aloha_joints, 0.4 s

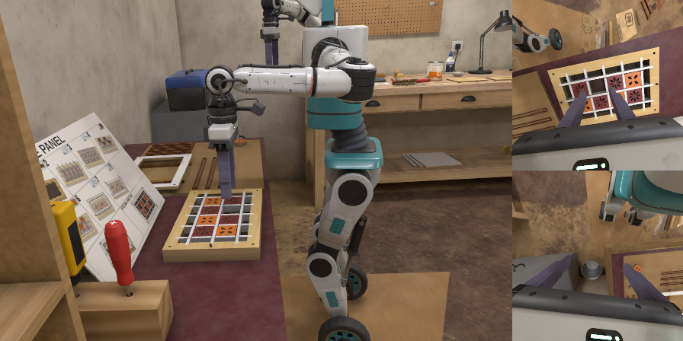R joints 135 54 -100 124 -54 98 -110, 310 -208 281, 0 0 -100, 0 100 0, 128. L joints 107 108 -102 95 85 -94 -5, 262 632 87, 0 1 -100, -15 99 1, 55. Torso joints 386. Base. Camera -19 1447 450, 23 -91 -35, -97 -23 -5
[1.860, 1.893, -1.776, 1.658, 1.476, -1.643, -0.084, 0.43, 2.353, 0.941, -1.745, 2.158, -0.935, 1.706, -1.921, 1.00, 0.386, 0.000, 0.000, 0.000]

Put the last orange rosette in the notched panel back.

[1.912, 1.848, -1.793, 1.954, 1.528, -1.702, 0.172, 0.47, 2.348, 0.944, -1.748, 2.166, -0.941, 1.699, -1.919, 1.00, 0.389, 0.000, 0.000, 0.000]
